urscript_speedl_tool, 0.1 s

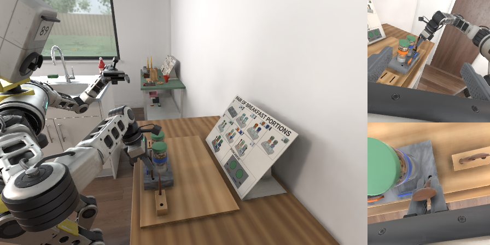R -110 429 516, 35 93 7, 21 0 -98, 7. L -344 232 941, 44 7 -90, -89 -8 -44, 110. Base. Camera 544, 1 44 90, 100 -2 0

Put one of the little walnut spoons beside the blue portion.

speedl(in_tool([0.000, 0.000, 0.000, 0.00, 0.00, 0.00]), a=5) # right
rq_move(255) # right
speedl(in_tool([0.000, 0.000, 0.000, 0.00, 0.00, 0.00]), a=5) # left
rq_move(0) # left
set_base([0.000, 0.000, 0.00])
